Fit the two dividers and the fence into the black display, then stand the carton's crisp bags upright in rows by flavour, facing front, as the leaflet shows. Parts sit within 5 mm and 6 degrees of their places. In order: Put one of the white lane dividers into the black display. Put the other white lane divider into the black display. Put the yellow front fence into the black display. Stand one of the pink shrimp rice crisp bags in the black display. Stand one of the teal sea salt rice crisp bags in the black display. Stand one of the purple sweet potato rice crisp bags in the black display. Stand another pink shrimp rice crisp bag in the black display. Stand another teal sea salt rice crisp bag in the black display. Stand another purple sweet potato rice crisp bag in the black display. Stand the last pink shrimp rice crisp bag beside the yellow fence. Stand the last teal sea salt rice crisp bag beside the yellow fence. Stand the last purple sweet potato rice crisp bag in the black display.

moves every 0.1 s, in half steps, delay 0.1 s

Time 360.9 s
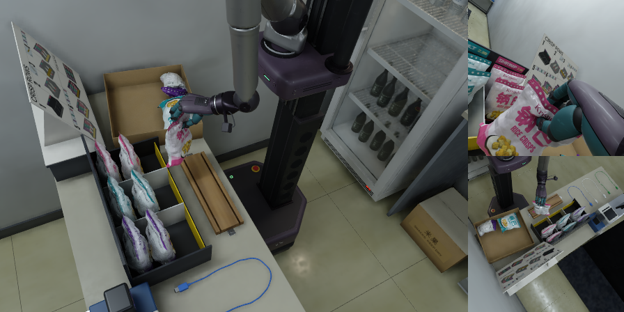C550 R471704446453588507412452506006t516536624i521556625m504557625r487553622l472554610e511585450

R454488506500456500500
R453492504502456500500
R451494501502456500500
R449498499502456500500
R448500497500456500500
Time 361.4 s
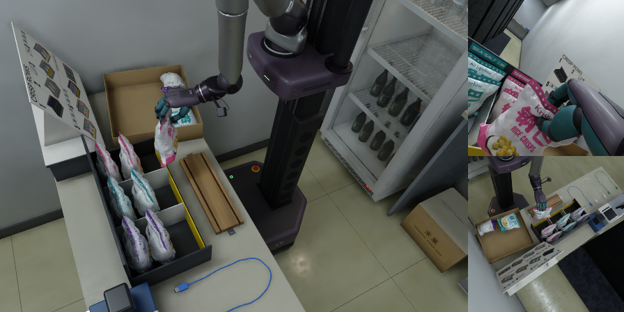C550 R462703446453588494414453479006t516536624i521556625m504557625r487553622l472554610e505583458

R446502494500456498500
R446504494500456500500
R452504495502460500500
R460502497502466500500
R474500497500478500500
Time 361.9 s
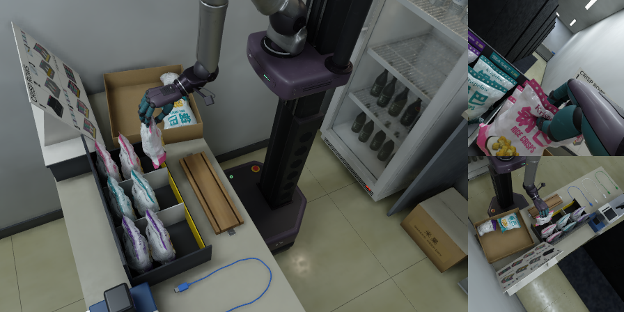C550 R450703444458589480427454450006t516536624i521556625m504557625r487553622l472554610e497583467

hold
hold
hold
hold
hold
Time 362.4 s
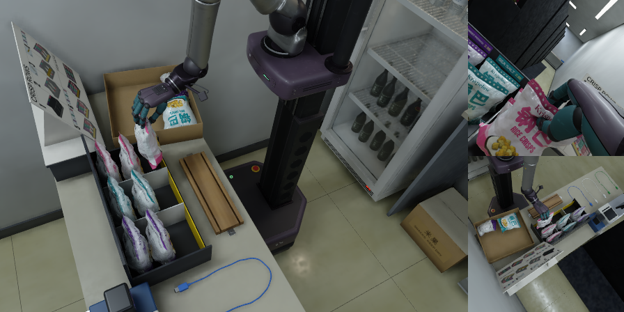C550 R446704443460589476432454443006t516536624i521556625m504557625r487553622l472554610e495584470

hold
hold
hold
hold
R507498495510500510500
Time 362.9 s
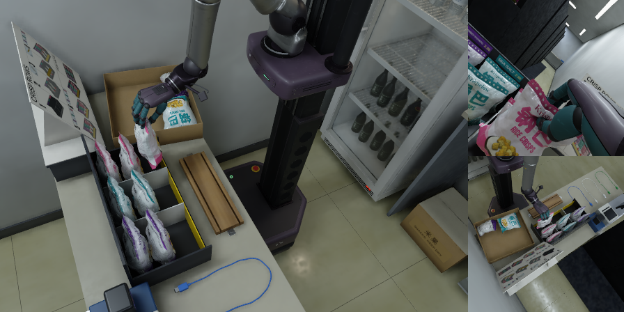C550 R446704443460589476432454443006t516536624i521556625m504557625r487553622l472554610e495584470

R512496488519498520500
R520496479527498529500
R520496479529500532500
R518510481525500529500
R515524484522500524500
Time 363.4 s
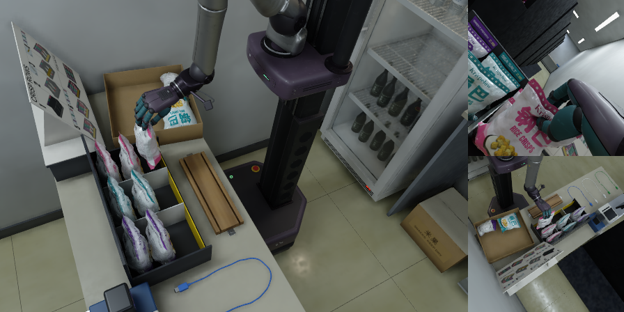C550 R448703441448585487439453437006t516536624i521556625m504557625r487553622l472554610e500585461

R513540482
R514546480507500507500
R511552486500500502500
R505556495494500499500
R497560516485500493500
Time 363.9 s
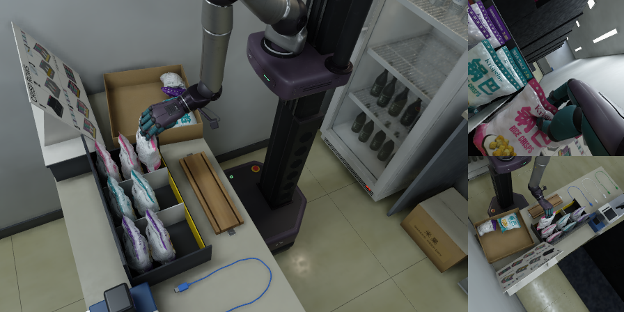C550 R450711436440580495444453432006t516536624i521556625m504557625r487553622l472554610e500595450

R488562532476500487500
R484562544472500487500
R484558542474500487500
R492554531481500491500t499500500i500502500m500504500r500505501l499505500
R499546518t499491501i500511501m500512501r500512501l499512501
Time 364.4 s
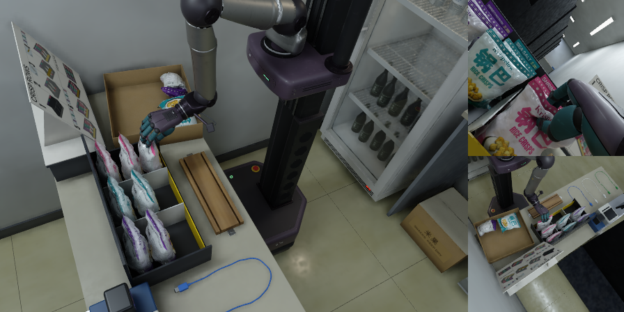C550 R448724441445582483440448440006t516536624i521556625m504557625r487553622l472554610e488610453

R502530509t499485501i500517500m500514500r500516500l499519500
Rt499485500i499516499m500513500r501518499l501517499
Rt499487500r501512499l501510499
Rt500491499i500504500l501505499
R500500502r500502500
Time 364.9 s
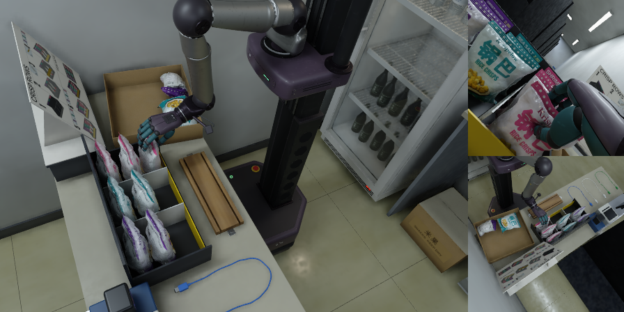C550 R448731443447582479439446442038t515520624i521574625m504573625r488573622l472574609e484617455

Ri500499500
Ri500499500l500501500
R504486503t501498501i500501500m500501500r500501500l500502500
R509464506i500501500
R515442507t501498501i500502500m500502500r500502500l500502500
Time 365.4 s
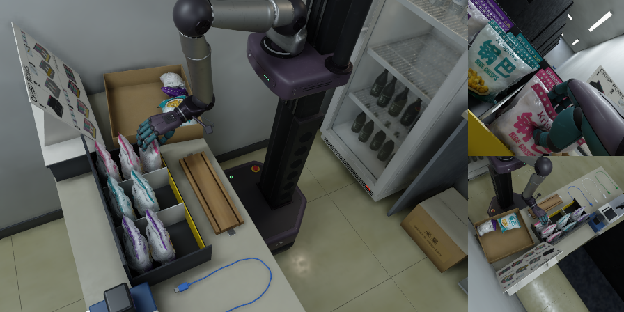C550 R448730443447583480439447442044t515516624i521575625m504574625r488575622l472577609e484617455

R519428509t500500501
R524420513t500497500i500506500m500507500r500506500l500506500
R529416518t500498500
R531422518t500495500i500507500m500507500r500507500l500507500
R527436517t500497500
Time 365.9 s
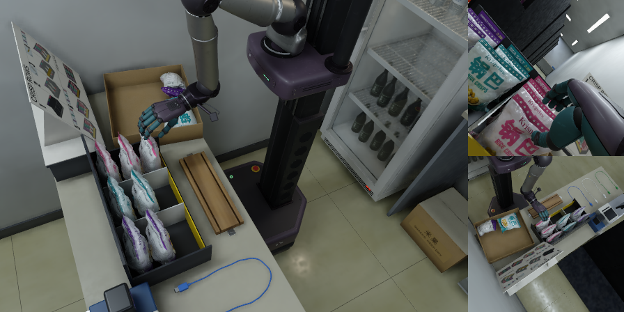C550 R452716445447583480439447442053t515512625i521580625m504580625r488580622l472583609e489602457

R520458512r500503500
R511478508
hold
hold
hold
